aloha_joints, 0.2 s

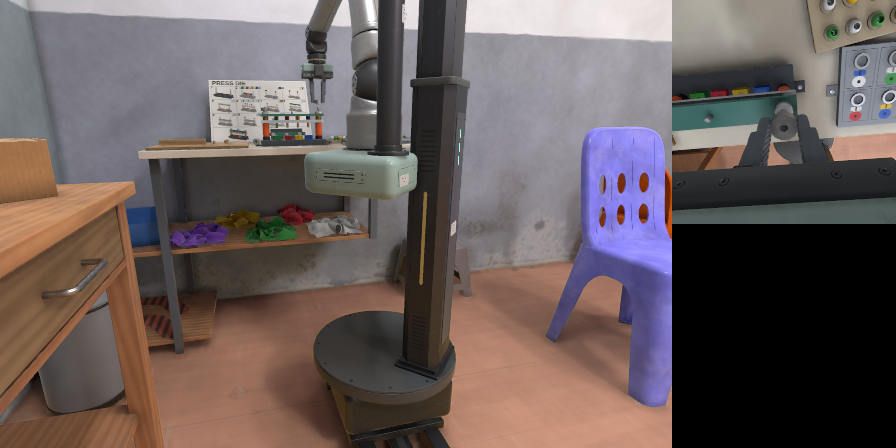R joints 47 18 10 100 -4 62 -170, 421 -303 966, 0 0 -100, -71 -70 0, 27. Torso joints 421. Base. Camera -402 906 876, 51 -82 -26, -85 -52 -1
[0.820, 0.309, 0.183, 1.748, -0.065, 1.090, -2.967, 0.25, 0.421, 0.000, 0.000, 0.000]

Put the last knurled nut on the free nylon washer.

[0.819, 0.316, 0.181, 1.759, -0.066, 1.072, -2.963, 0.00, 0.421, 0.000, 0.000, 0.001]
